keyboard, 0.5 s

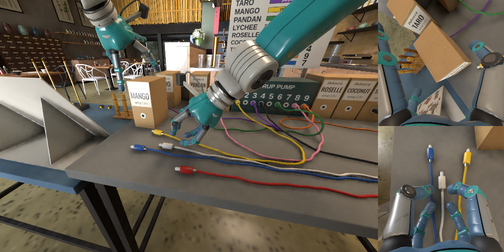R -21 183 309, -62 76 17, 71 46 53, 33, tips 0 -23 123, 23 0 123, 0 23 123, -23 0 123. L -161 27 449, 17 76 62, 97 0 -26, 112, tips 0 63 123, 96 0 109, 0 -63 123, -96 0 109. Base. Head -9 28. Camera 244, 0 46 89, 100 0 0

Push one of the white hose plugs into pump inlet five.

R> a36 f26 w12 q2
